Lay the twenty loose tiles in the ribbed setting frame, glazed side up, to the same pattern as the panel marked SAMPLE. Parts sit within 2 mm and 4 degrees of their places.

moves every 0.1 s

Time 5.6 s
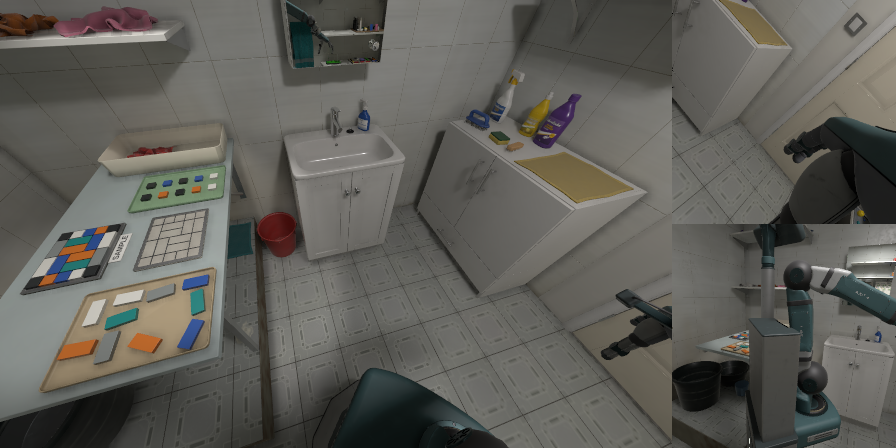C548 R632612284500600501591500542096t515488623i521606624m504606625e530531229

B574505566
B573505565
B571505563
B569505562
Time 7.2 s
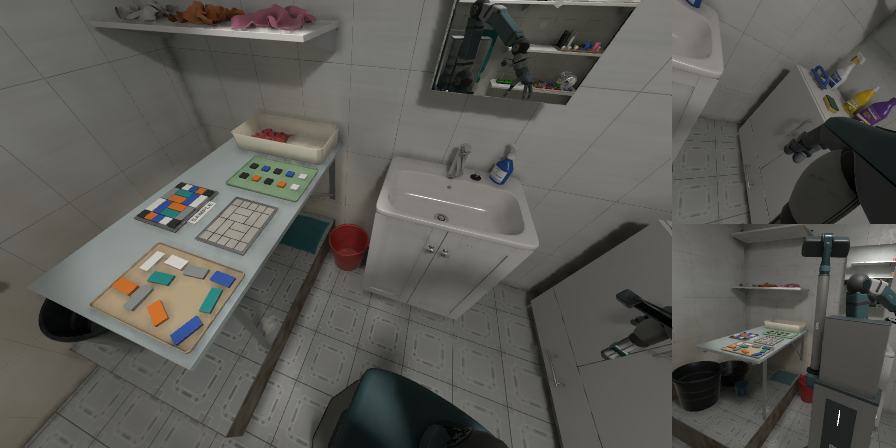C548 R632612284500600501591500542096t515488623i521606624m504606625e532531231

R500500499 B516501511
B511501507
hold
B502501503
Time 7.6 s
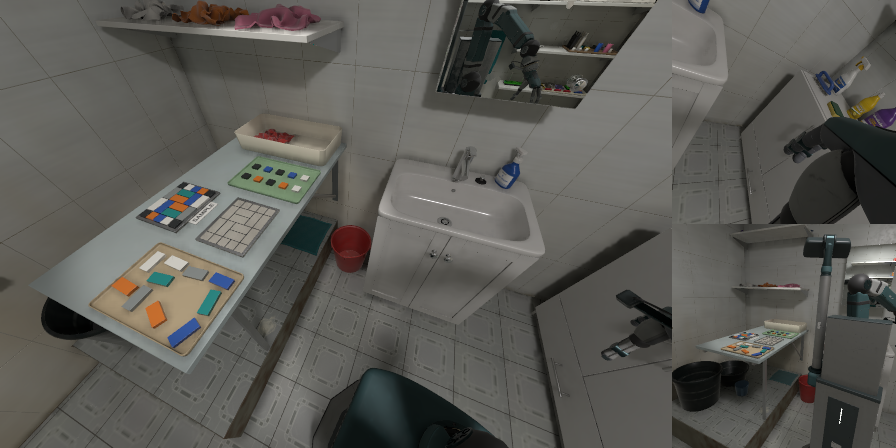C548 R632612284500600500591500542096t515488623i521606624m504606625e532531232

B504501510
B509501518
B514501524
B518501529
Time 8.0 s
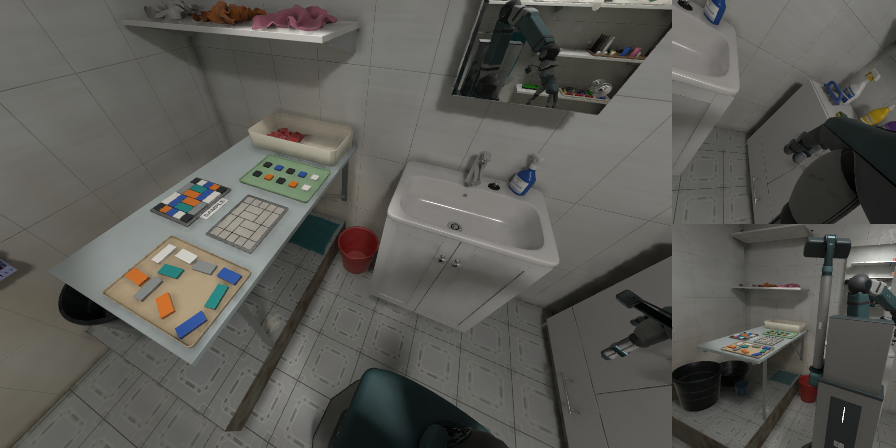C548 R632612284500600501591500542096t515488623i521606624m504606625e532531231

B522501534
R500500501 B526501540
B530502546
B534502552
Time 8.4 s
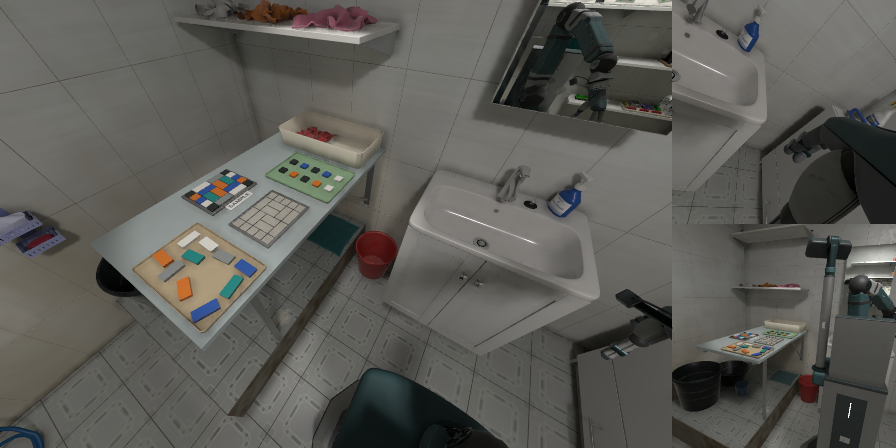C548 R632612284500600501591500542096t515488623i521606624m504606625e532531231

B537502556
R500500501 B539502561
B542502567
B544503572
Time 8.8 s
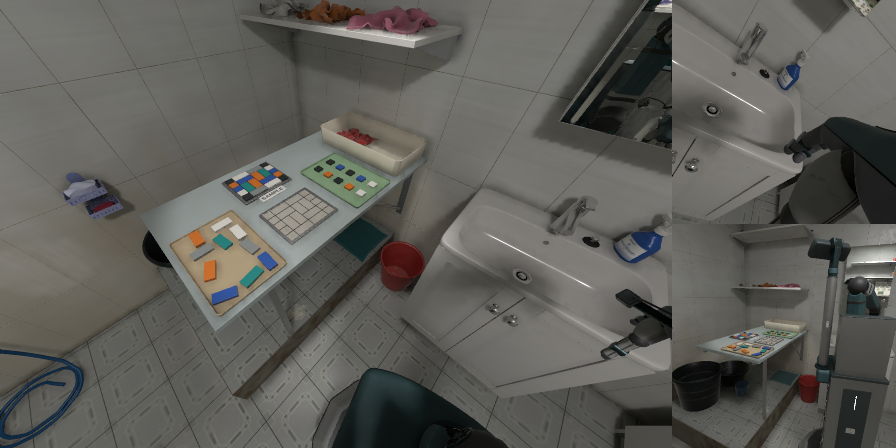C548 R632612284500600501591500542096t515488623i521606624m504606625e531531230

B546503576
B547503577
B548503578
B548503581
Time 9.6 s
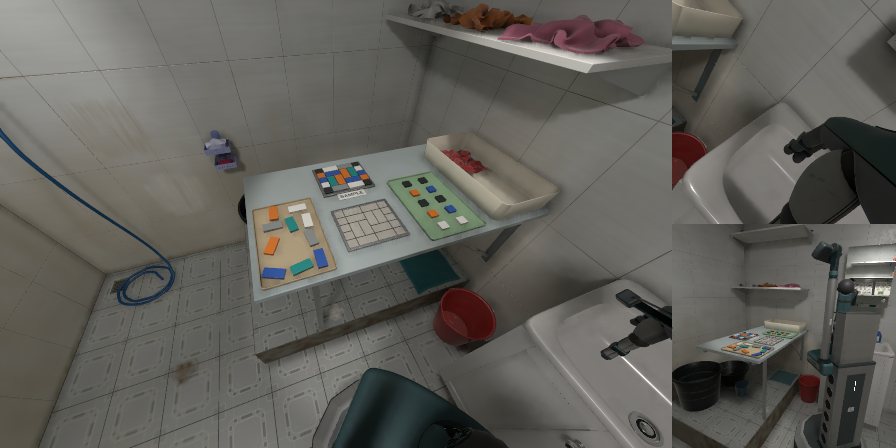C548 R632612284500600501591500542096t515488623i521606624m504606625e531531230

B544503575
B541503572
B539503567
B536502561
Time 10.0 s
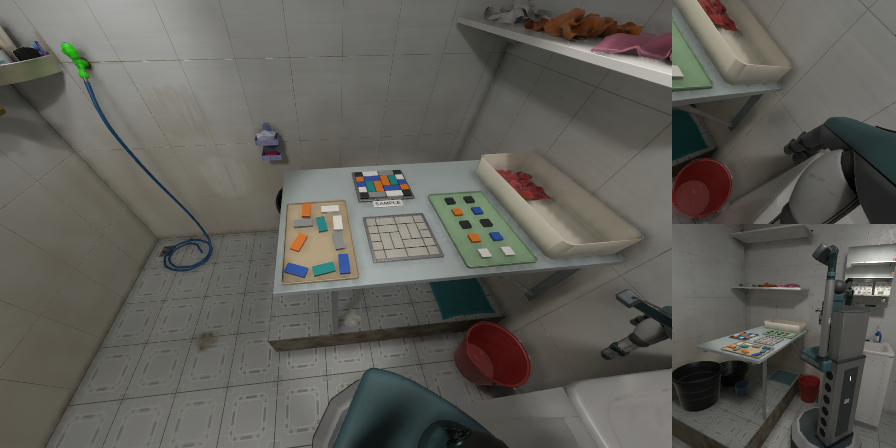C548 R632612284500600501591500542096t515488623i521606624m504606625e531531231

B533502555
B530502551
B526502544
B521501535
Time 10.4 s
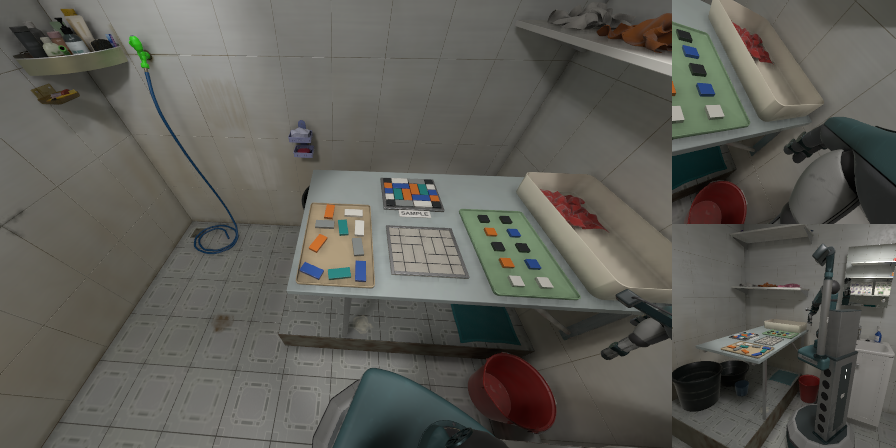C548 R632612284500600501591500542096t515488623i521606624m504606625e532531231

B517501527
B513501522
R500500500 B509501516
R500500499 B504501508
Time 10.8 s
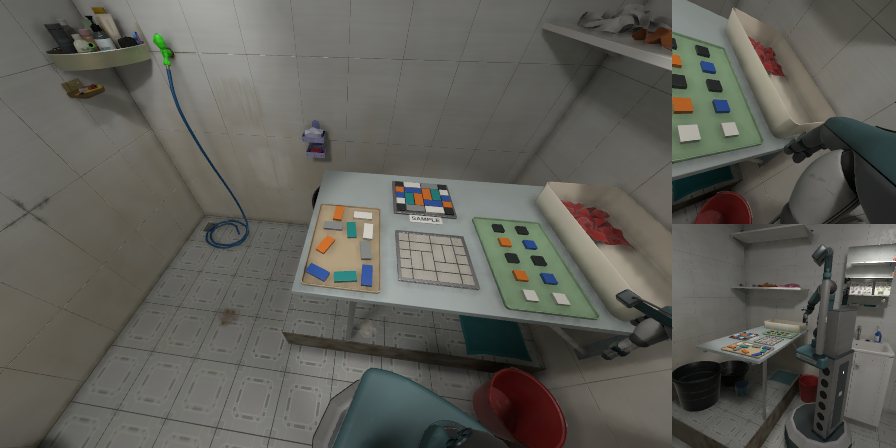C548 R632612284500600501591500542096t515488623i521606624m504606625e532531232

hold
hold
hold
hold
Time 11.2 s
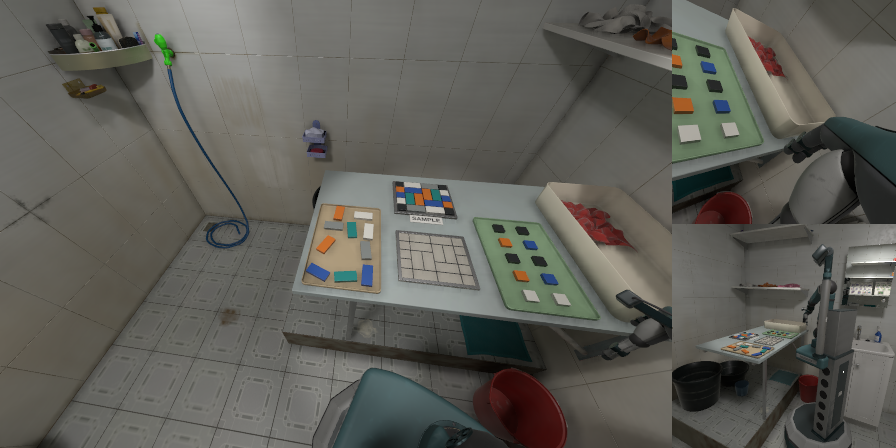C548 R632612284500600501591500542096t515488623i521606624m504606625e532531232

hold
hold
hold
B500500500
Ri499500500m500490500
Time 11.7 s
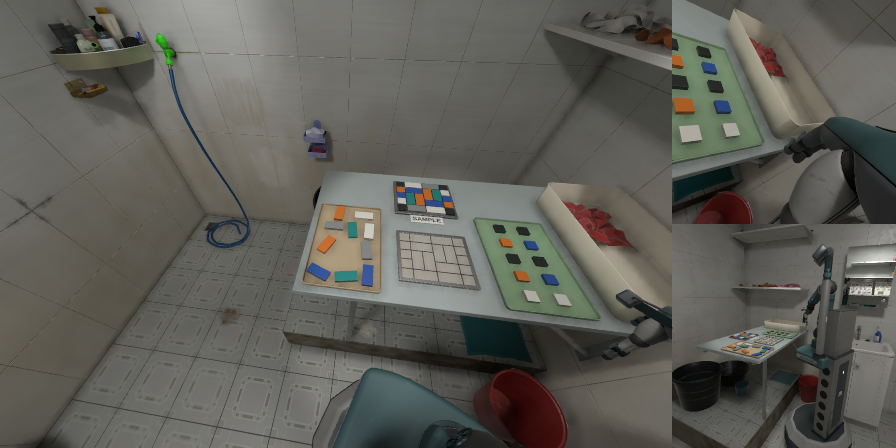C548 R632612284500600501591500542096t515488623i521606624m504606625e532531232

Ri497500500m500466493
Ri495500500m501445471
Ri495500500m502450457
Rm502472461
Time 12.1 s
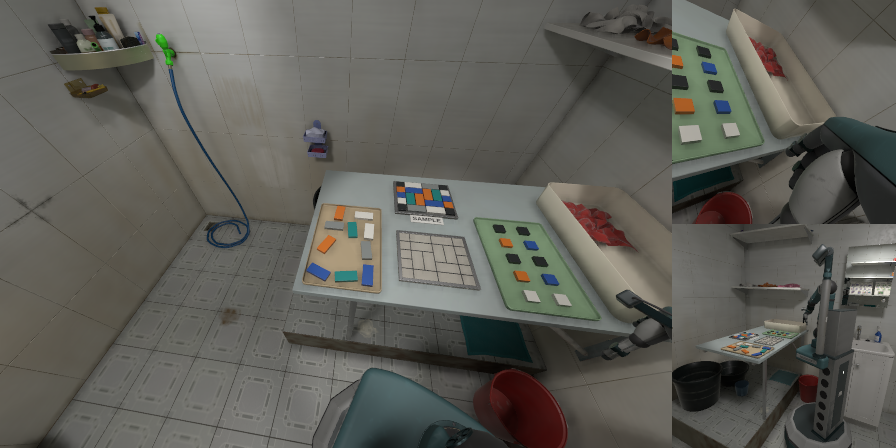C548 R632612284500600501591500542076t515488623i517605624m505552600e532531232

hold
Rm500498492
Rm500499494
hold
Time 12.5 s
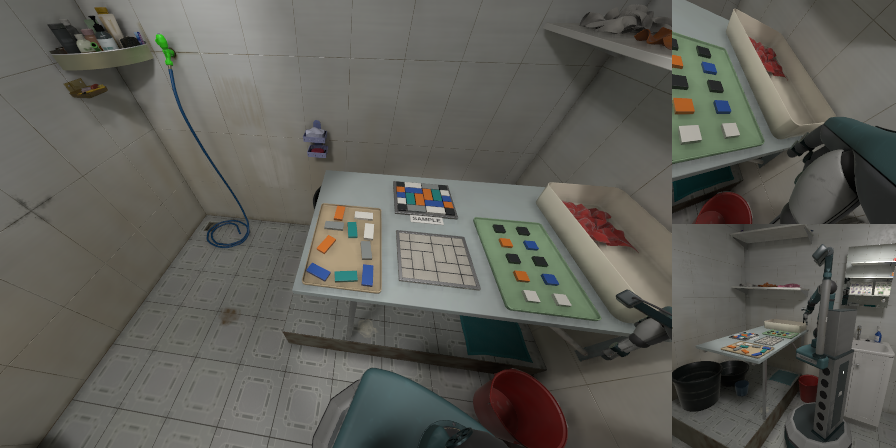C548 R632612284500600501591500542072t515488623i515605624m506544577e532531232

hold
hold
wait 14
R500499500
R500497500
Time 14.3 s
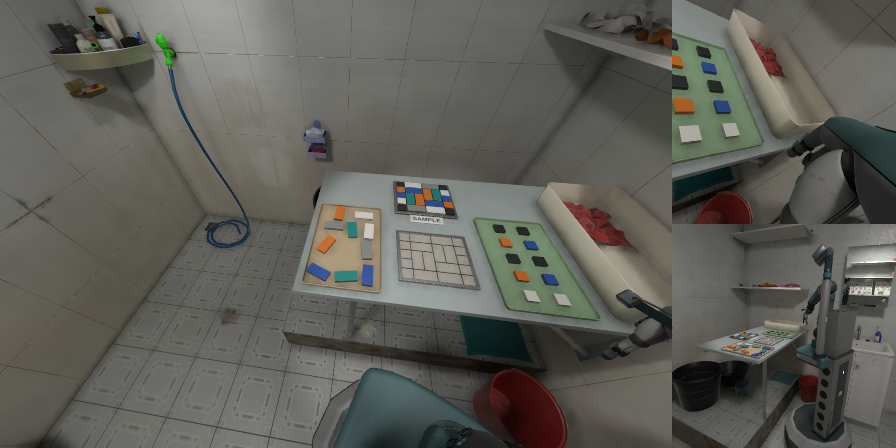C548 R632612284500600501591500542072t515488623i515605624m506543574e532531232

R500493500e500493500
R500489500e501487500
R500486500e501483500
R500482500e500481500
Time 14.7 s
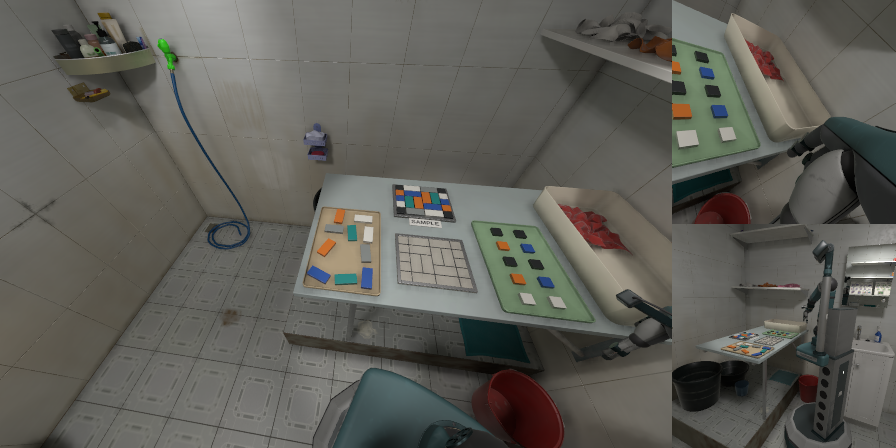C548 R632612284500600501591500542072t515488623i515605624m506543574e532532232

R500478500e500479500
R500475500e499479499
R500474500e499480499
R500477500e499480500
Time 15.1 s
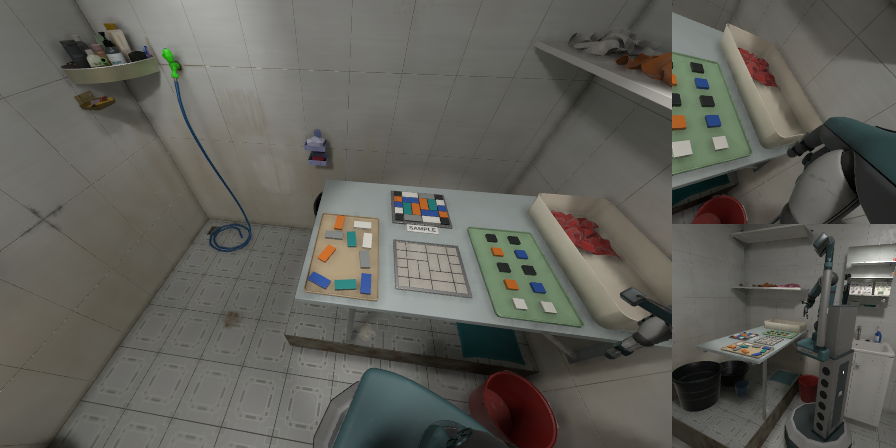C548 R632610284500600501591500542072t515488623i515605624m506543574e532532232

R500480500e500480500
R500481500e500480500
R500480500e500480500
R500480500e500480500
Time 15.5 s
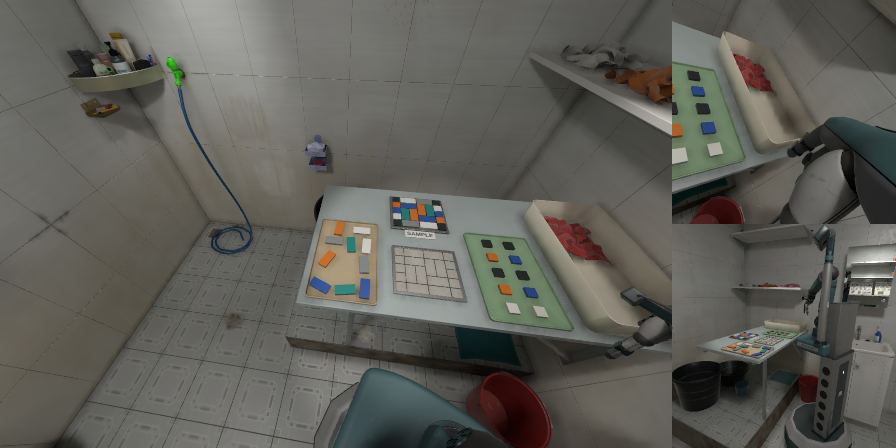C548 R632610284500600501591500542072t515488623i515605624m506543574e532532232

R500479500e500480500
R500480500e500479500
R500479500e500479500
R500480500e500479500
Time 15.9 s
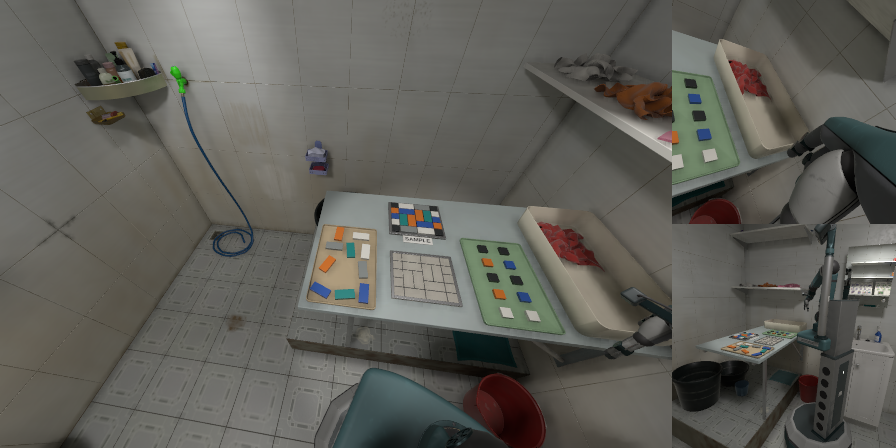C548 R632610284500600501591500542072t515488623i515605624m506543574e532532232

R500480500e500479500
R500479500e500479500
R500479500e500479500
R500480500e500479500
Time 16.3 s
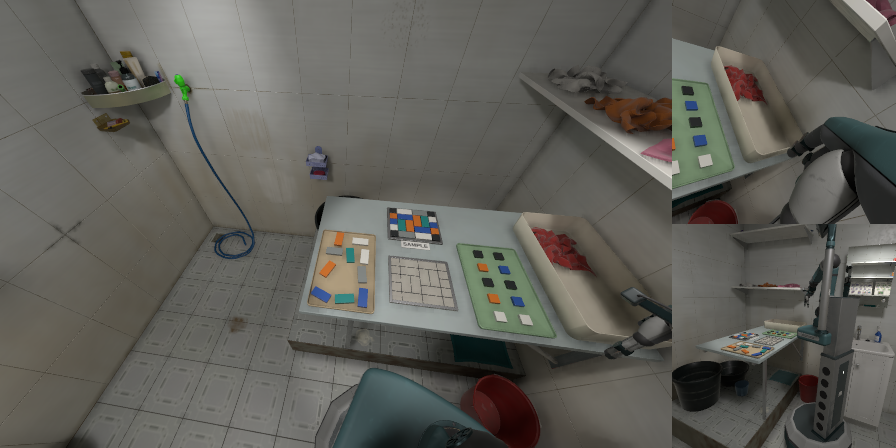C548 R632611284500600501591500542072t515488623i515605624m506543574e532532232

R500480500e500479500
R500480500e500479500
R500479500e500479500
R500479500e500479500
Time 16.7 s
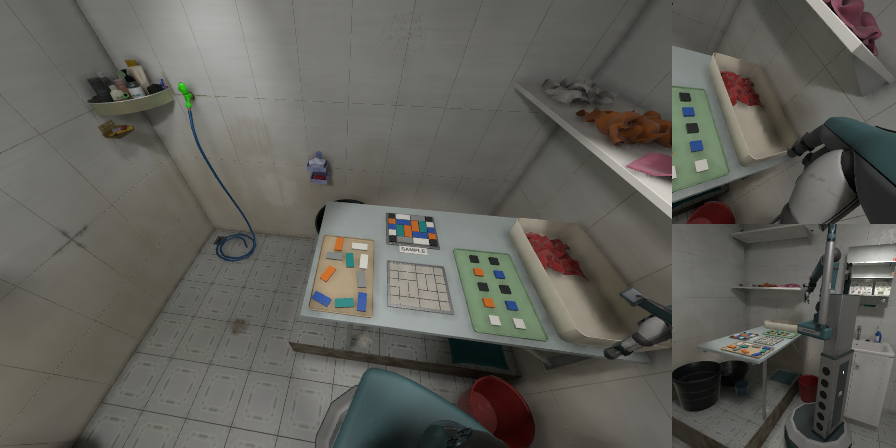C548 R632611284500600501591500542072t515488623i515605624m506543574e532532232

R500478500e500479500
R500479500e500479500
R500480500e500479500
R500480500e500479500
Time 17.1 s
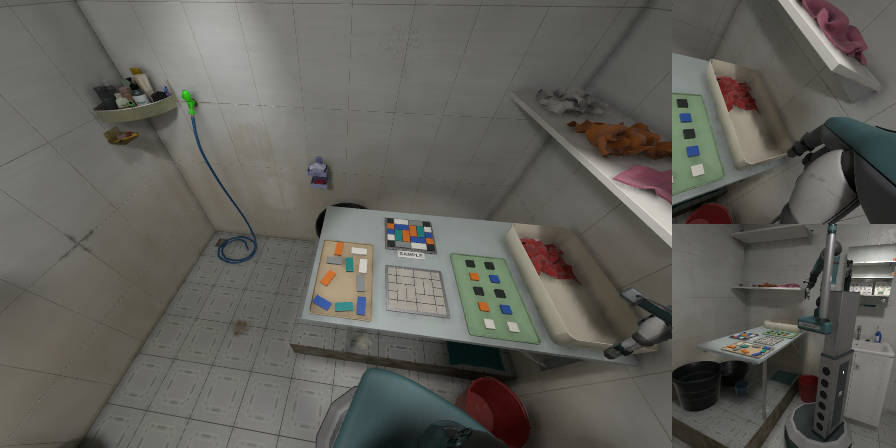C548 R632611284500600501591500542072t515488623i515605624m506543574e532532232

R501479500e500479500
R501479500e500479500
R500479500e500479500
R500479500e500479500
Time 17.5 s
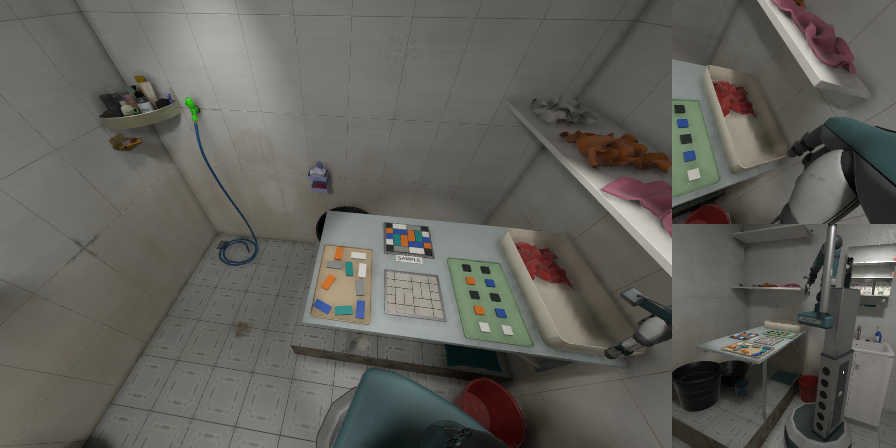C548 R632611284500600501591500542072t515488623i515605624m506543574e532532232

R500480500e500479500
R500483500e501479501
R500488500e502481501
R500492500e501487501
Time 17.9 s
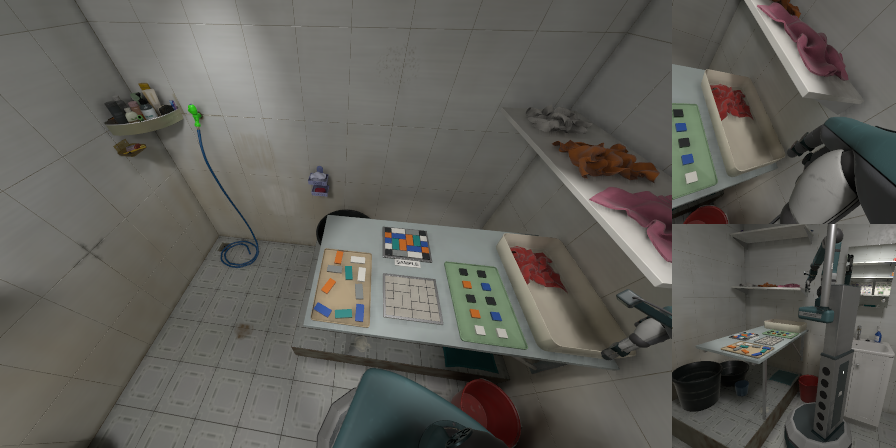C548 R632613284500600501591500542072t515488623i515605624m506543574e532532232

R500495500
hold
hold
hold
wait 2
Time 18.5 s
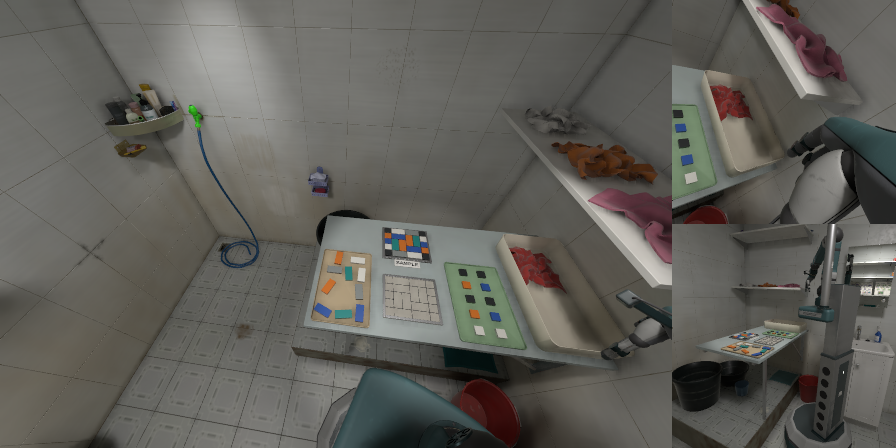C548 R632612284500600501591500542072t515488623i515605624m506543574e532531232

hold
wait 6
R498509507500498500500t500505502i500490502
R496519515499495501500t500512502i500483502
R493529523499493501500t500511501i500484501
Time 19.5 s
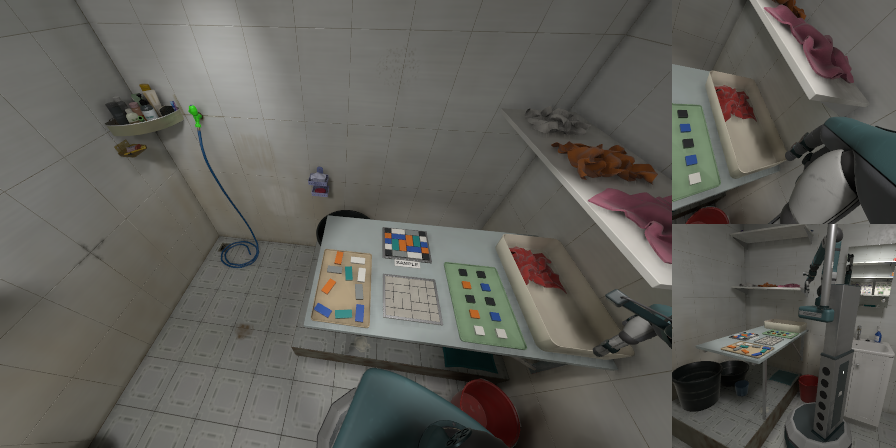C548 R631616287499600500589501546062t515493624i515596626m506543574e535530233

R490536529499491501500t500512500i500489500
R486539532499490501500t500509500i500489500
R484541533499489501500t500511500i500489500
R483541533499489502500t500512500i500496500
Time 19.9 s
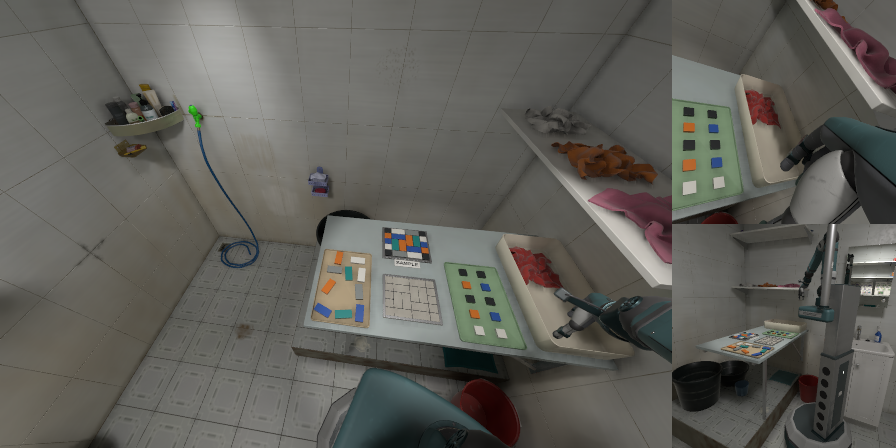C548 R627632299498600498581503558041t515506625i515581626m506543574e547529239

R482541533499490502500t500510500i500496500
R480541533499490501500t500501500i500495500
R478541533499489501500t500508499i501484498m500500498
R477541532499489501500t500500499i500497500m500501500
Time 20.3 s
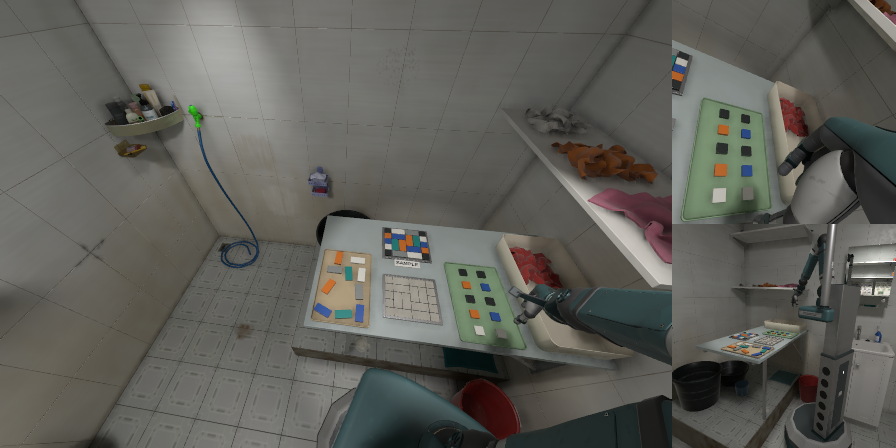C548 R619650312496600494571507570029t515514625i516573625m506543574e560531251

R476541531499490501500t501513498i501491498m500500499
R475541530499490501500t499500500i499508500m500500501
R473540530499490501500i499506500m500500501
R472540529499490501500t499495501i499508501
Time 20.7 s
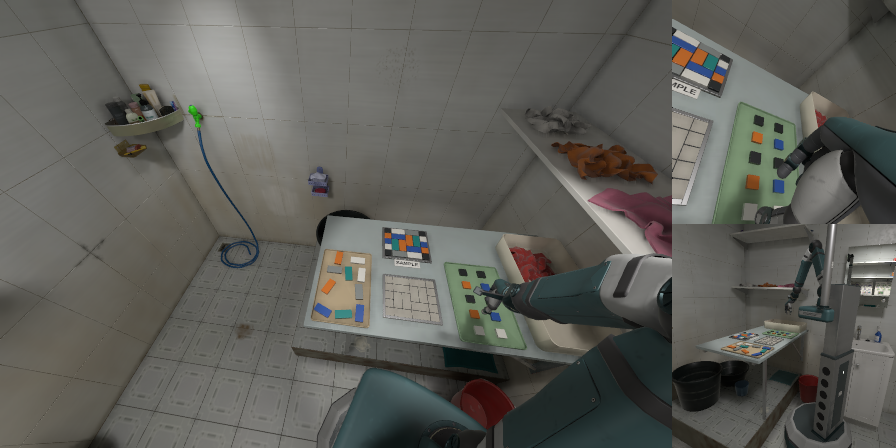C548 R610668324495600491560510580024t515519624i515574625m506543574e569537268

R471540528499490501500
R470540526499490501500
R470539525499490500500
R470537523499490500500
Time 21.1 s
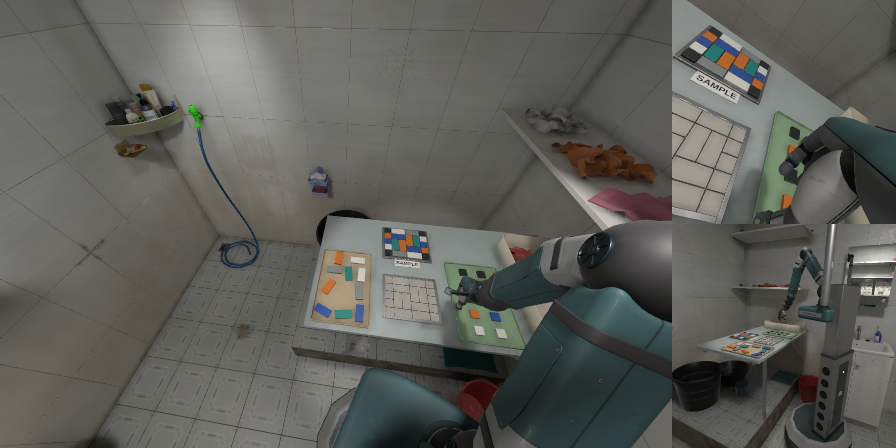C548 R598685335496599488547513587029t515517624i515577625m506544574e573548285

R472534520499491500500
R477526516500494500500
R483518511500496501500
R490509505
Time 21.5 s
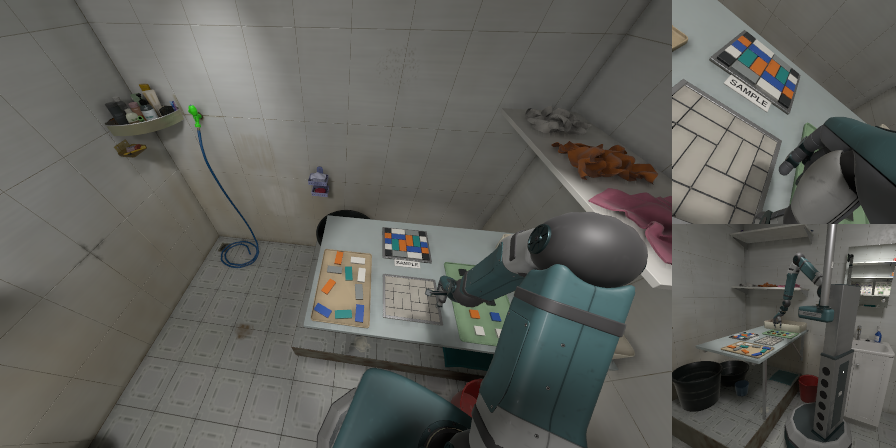C548 R589697342496599486538514592029t515516624i515577625m506544574e573557296

R496503502500499500500
hold
hold
R490501505501498500500i500501500
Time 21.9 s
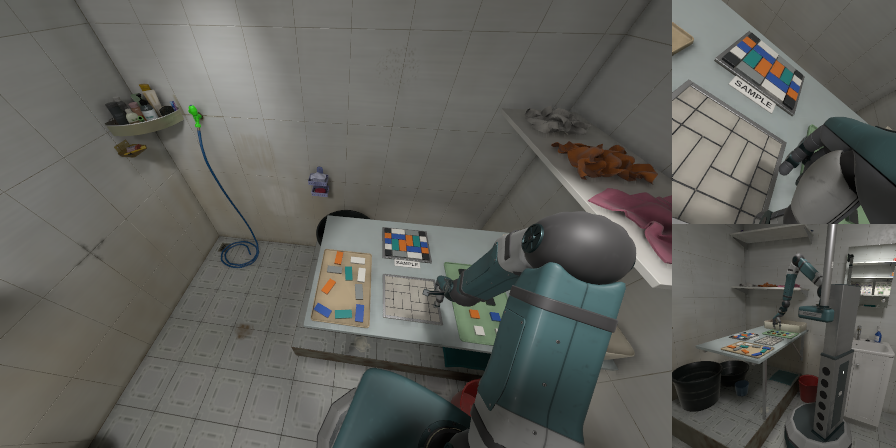C548 R588698342496599486537514592029t515516624i515577625m506544574e572557297

R479503510502496500500
R468504516502493501500
R459506520502491501500
R454507522502491501500
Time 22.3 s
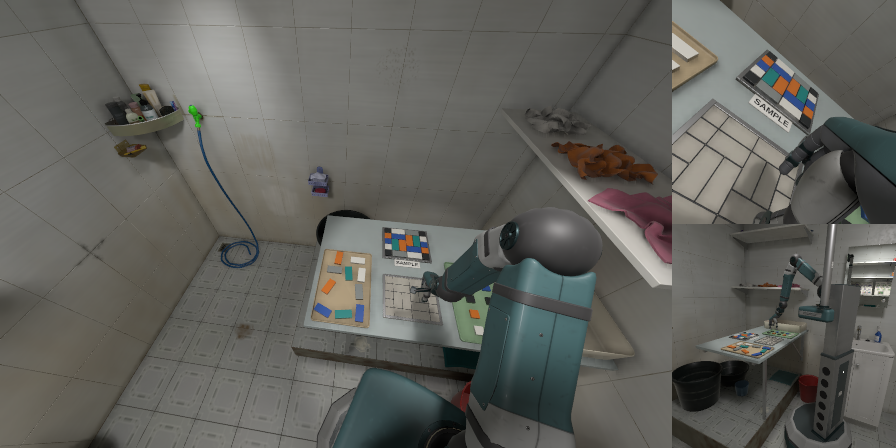C548 R576699349497599488528512595029t515516624i515577625m506544574e566560301

R452507523503491501500
R451507523503491502500
R452508523503491502500
R452509523503492502500
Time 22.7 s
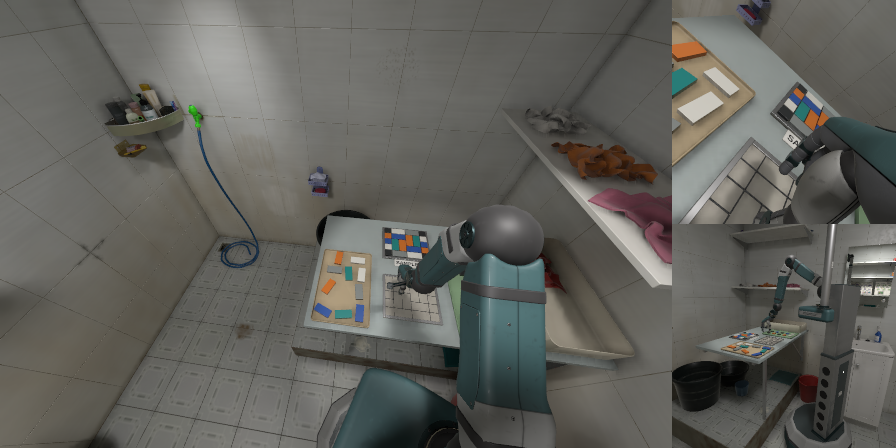C548 R559702358497600491516509598029t515516624i515577625m506544574e555564307

R452509523503492502500
R451510522502493502500
R451511522502493503500
R452511522503494503500
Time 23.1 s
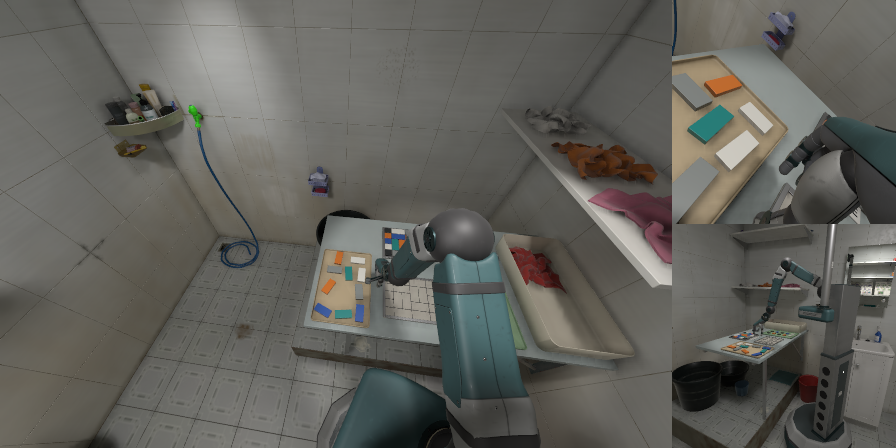C548 R536707369495600494503506600029t515516624i515577625m506544574e544571312

R453512522503494503500
R453512522503494503500
R454513522503495503500
R454514522502495503500
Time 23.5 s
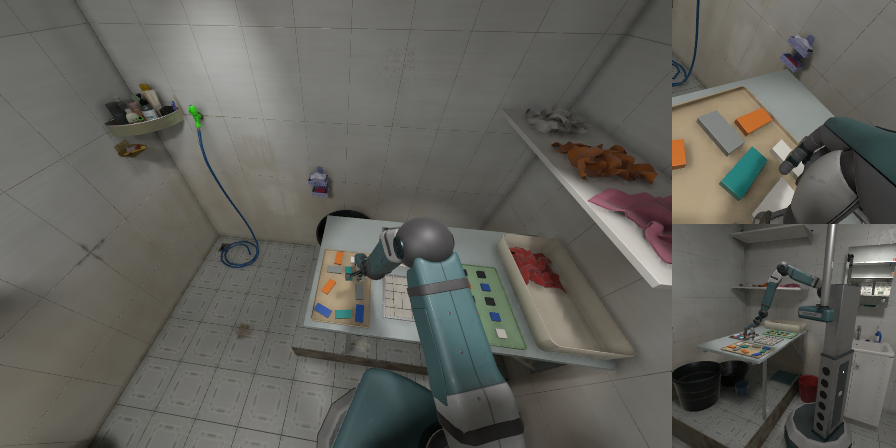C548 R516713379491600497494502600029t515516624i515577625m506544574e533580316

R455514522502496503500
R457512521502496503500
R461510519503497503500
R470509514502498502500
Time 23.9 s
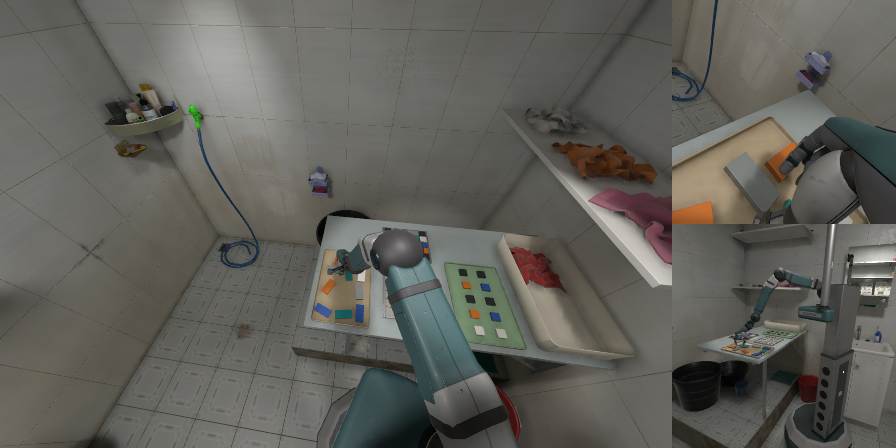C548 R498718388488599499488500599029t515516624i515577625m506544574e524591318

R480508509501498502500
R490504505501499501500
hold
hold
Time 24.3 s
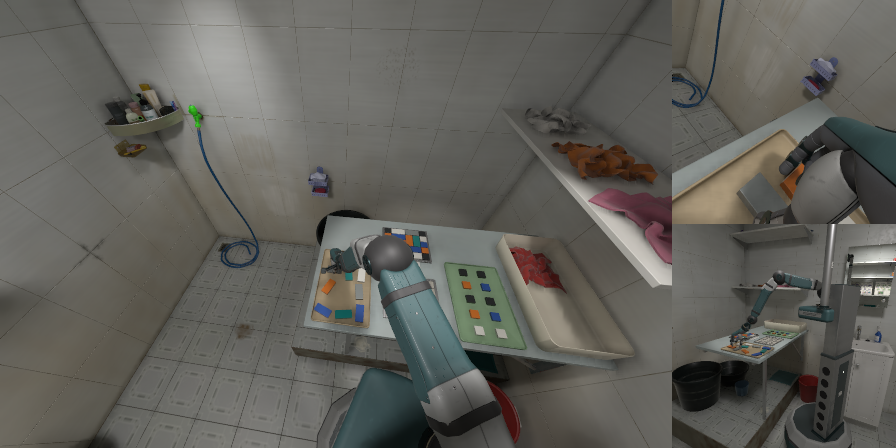C548 R493720391486599500487498599029t515516624i515577625m506544574e522595318

R500500499
R500501500
R501507499
R501513499500501501500t500505500i500495500
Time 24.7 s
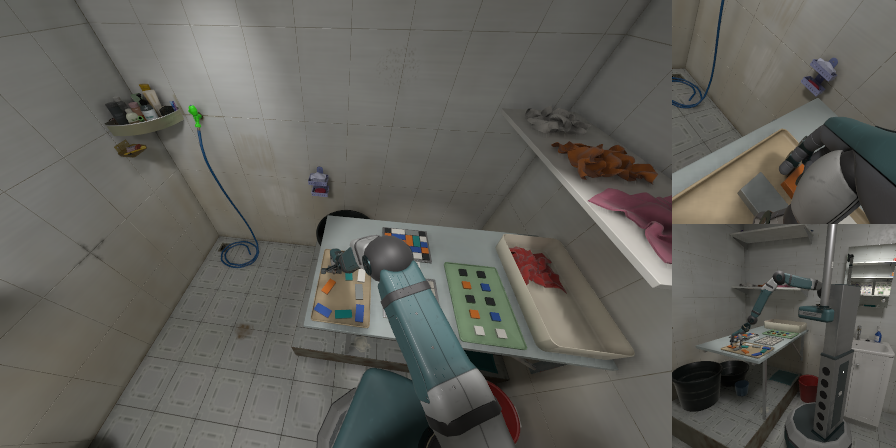C548 R493721391486599500487498599029t515516624i515577625m506544574e522596318

R501513499
R501509499t500505500i500495500
Rt500505500i500495500
R500501500t500504500i500495500
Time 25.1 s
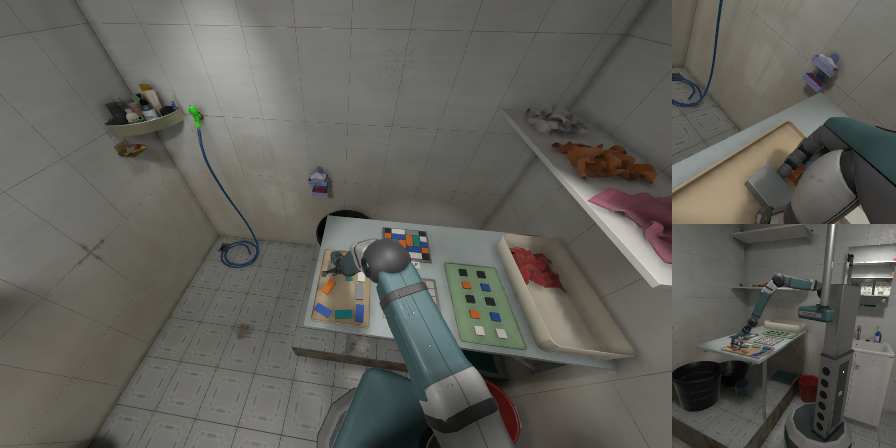C548 R493725391486599500488498599021t515522625i515572625m506544574e522599319

Rt500504500i500495500
Rt501500500i500498500
Rt500504499i500496499m500500499
Rt501507499i501494499m500500497
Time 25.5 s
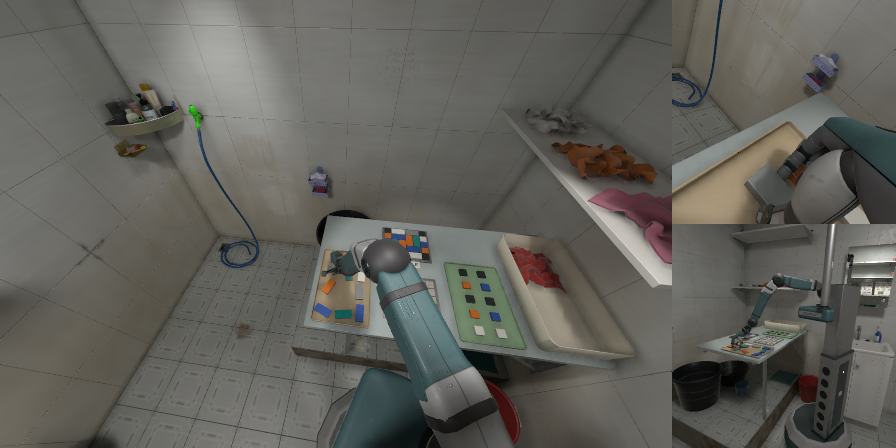C548 R493725391486599500488498599019t515523625i515569625m506544574e522599319

hold
Rt501507499m500500497
Ri500494499m500500497
Rm500500497
Rm500500497
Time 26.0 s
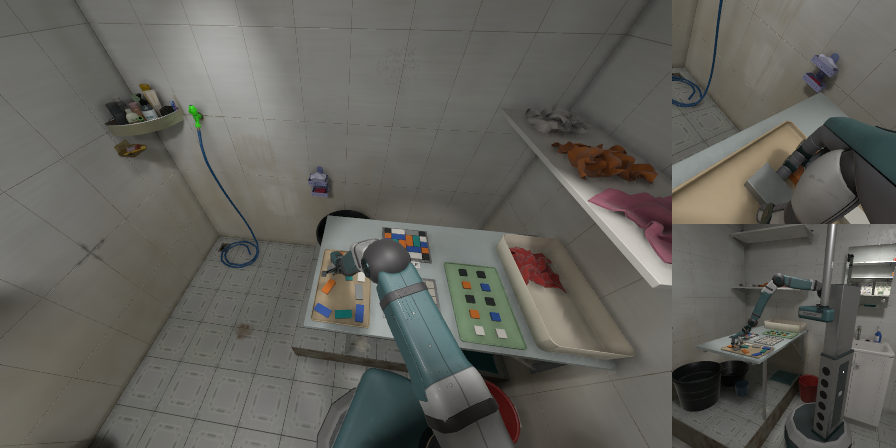C548 R493725391486599500488498599018t515524625i515569626m506544569e522599319

R500500500
R500494500m500500497
R501487499
R507482495500499499500
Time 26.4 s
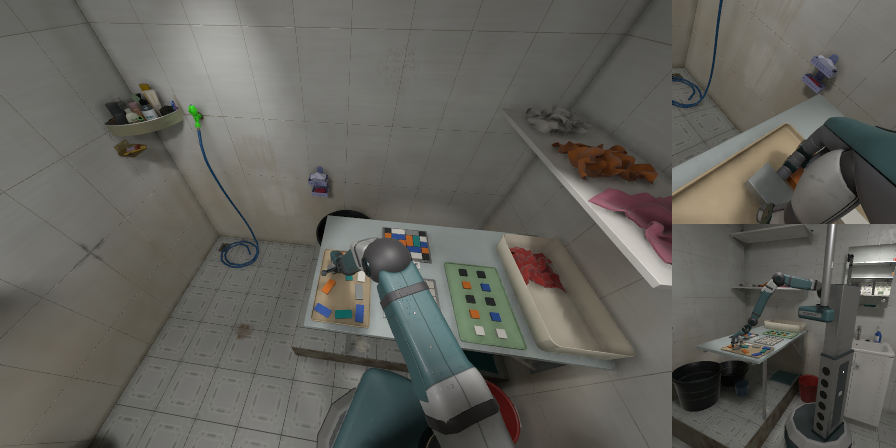C548 R493723390486599500488498599018t515524625i515569626m506544566e522597318

R514481490499499497500
R525483483498498496500
R535486476498498494500
R541490471498498493500
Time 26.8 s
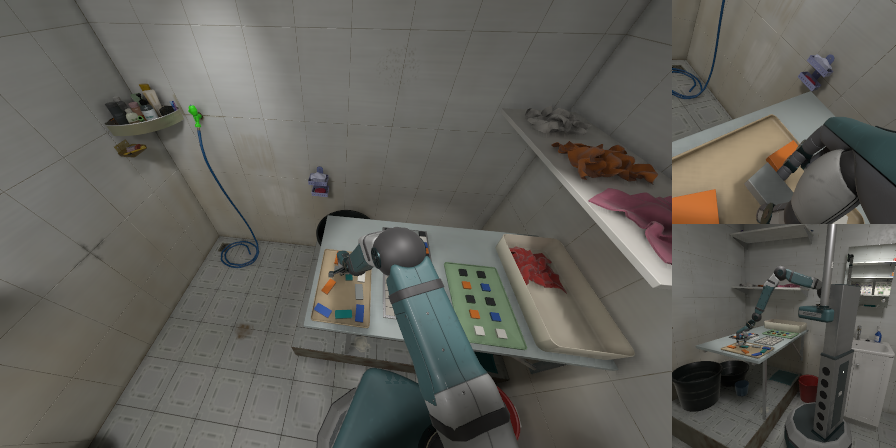C548 R503716383492600498485500599018t515524625i515569626m506544565e526586316

R543494469497498493500
R543497470497498493500
R544498470497499493500
R545498470497499494500
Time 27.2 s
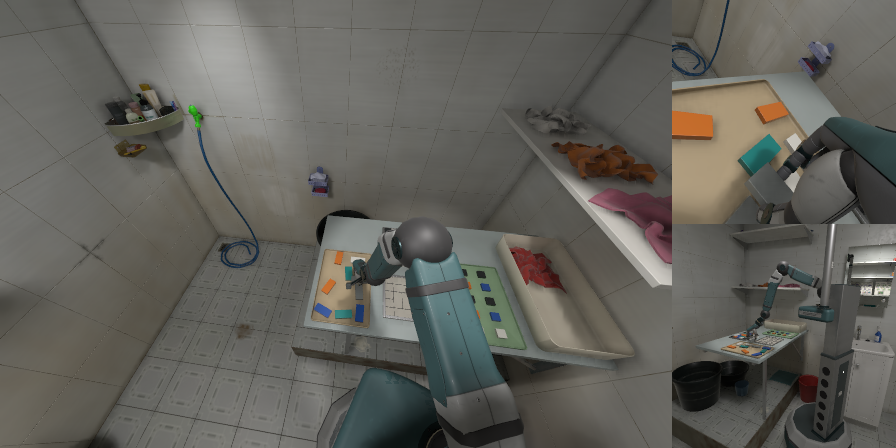C548 R522714370501600495483505598018t515524625i515569626m506544565e535577315

R545499470497500494500
R545501469497500494500
R545503470497501494500
R545504470497501495500
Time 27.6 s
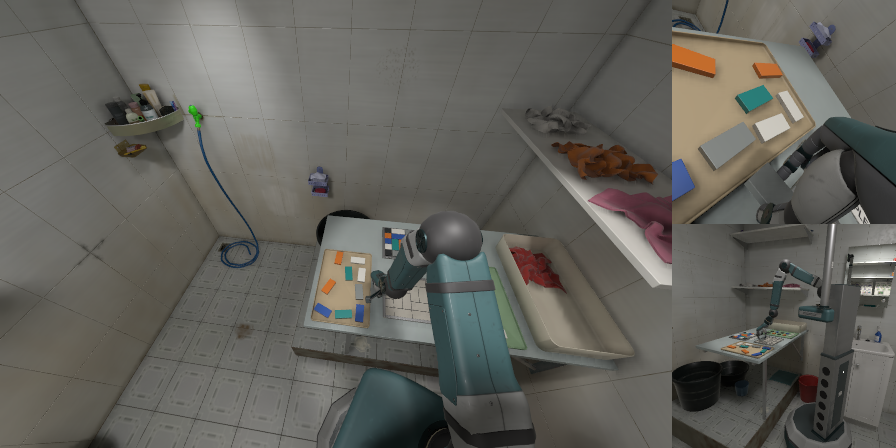C548 R540714356510599491484510598018t515524625i515569626m506544565e544573313

R545504470497502495500
R543505472497502495500
R539506474497502496500
R531506480498502497500
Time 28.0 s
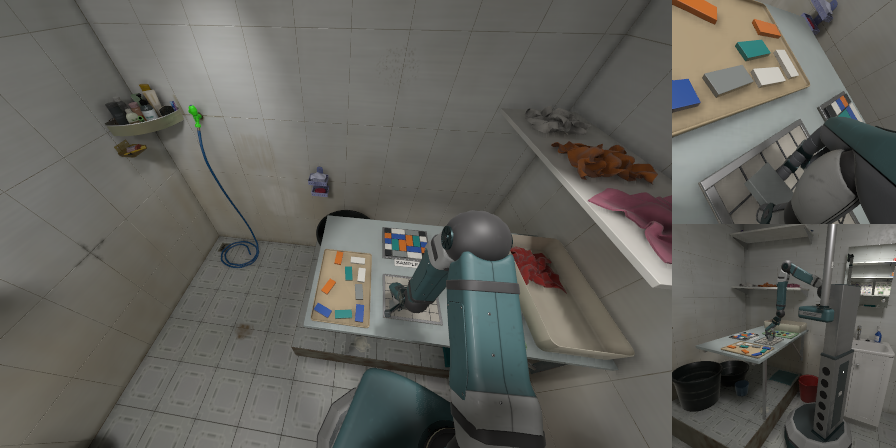C548 R557716344516598487488516598018t515524625i515569626m506544565e555572313

R522506486499502498500
R512504493499501499500
hold
R502500499t500507499m500501500
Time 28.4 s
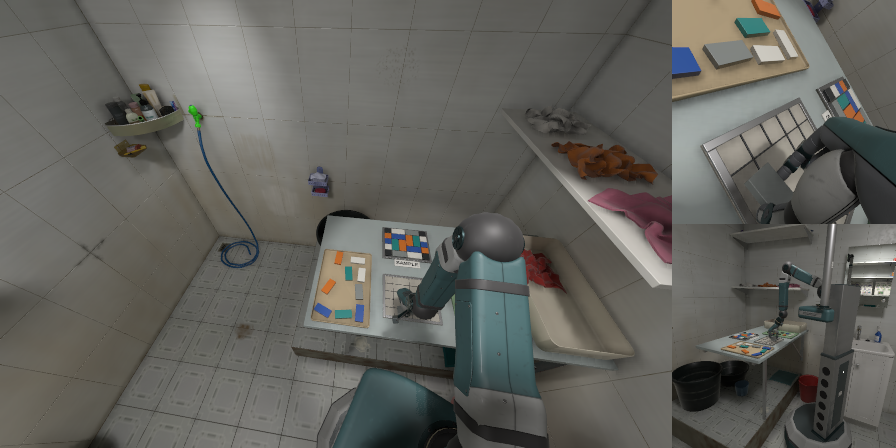C548 R563718340518597485490517598018t515524625i515569626m506544565e559574313

hold
hold
hold
R497499501502501501500
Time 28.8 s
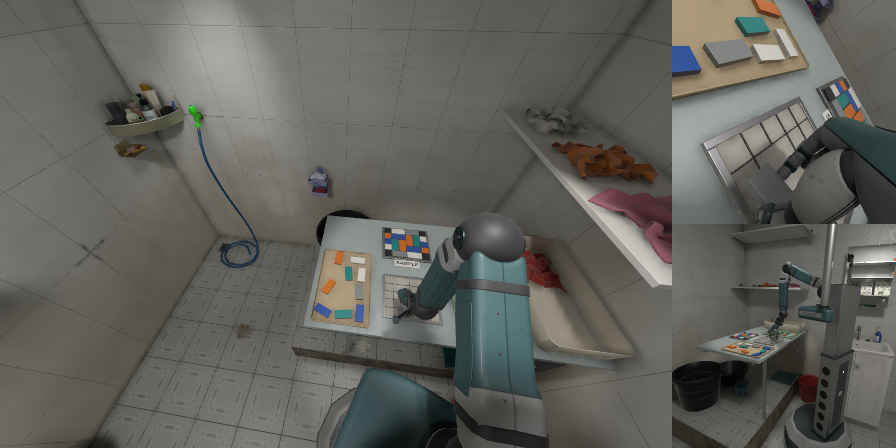C548 R563718340518597485490517598018t515524625i515569626m506544565e560574313

R493500501503502501500
R494504501502501501500
R498509500
R501511500
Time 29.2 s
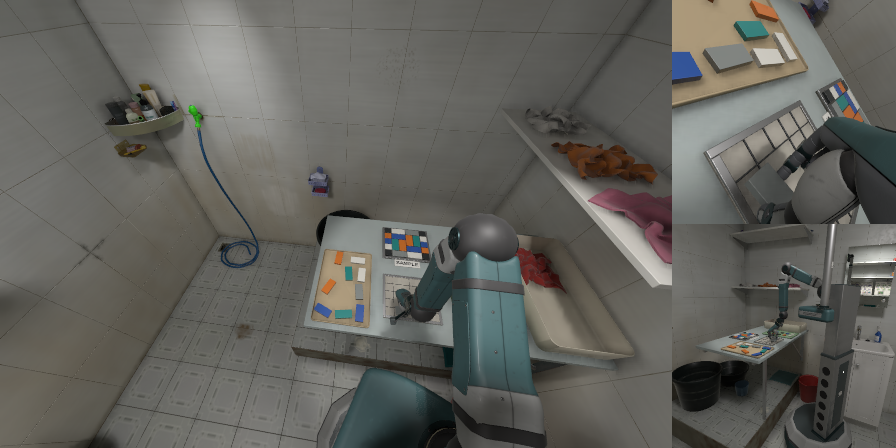C548 R562720340516598487491514599018t515524625i515569626m506544565e559576314

R501512500
R501509500
R501505500
R499502501
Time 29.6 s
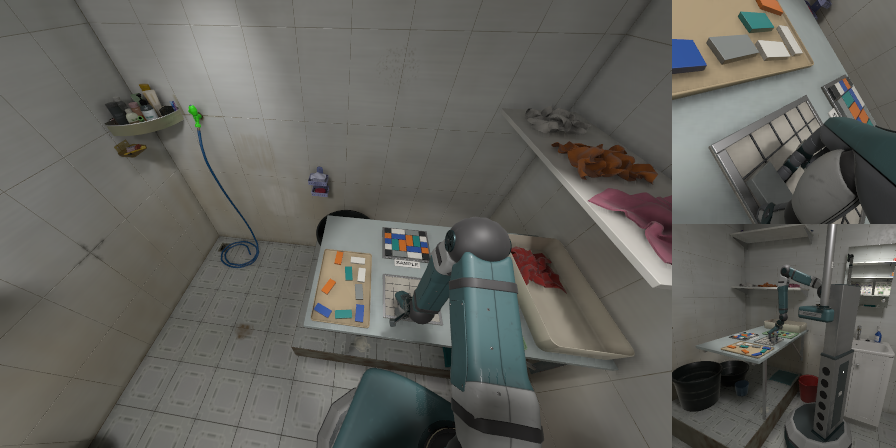C548 R562724340516598487491514599018t515524625i515569626m506544565e559580316

hold
R498500501
Rt500505499i501495499
R499500501t500502500i500498500
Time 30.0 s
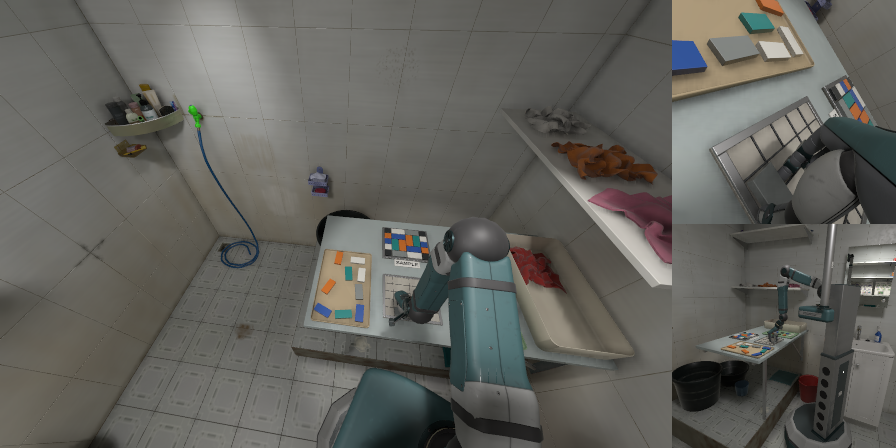C548 R561724341516598487491514599018t514524625i515569626m506544565e559580316

Rt500499500i500501500
Rt501497500i500504500
Rt501496500i500506500
Rt501496500i500506500m500499503
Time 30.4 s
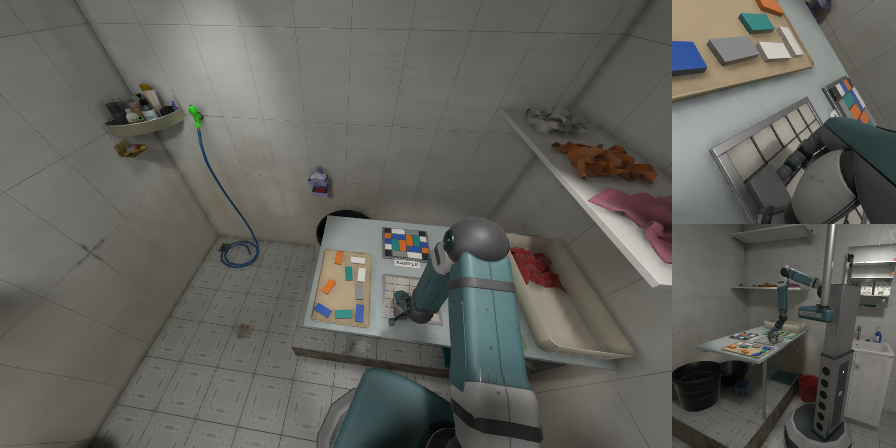C548 R561724341516598488491514599022t514521625i515571625m506545565e559580316

Rt501498500i500505500m500500506
Rm500499507
Rt501501500i501503500m500500505
hold
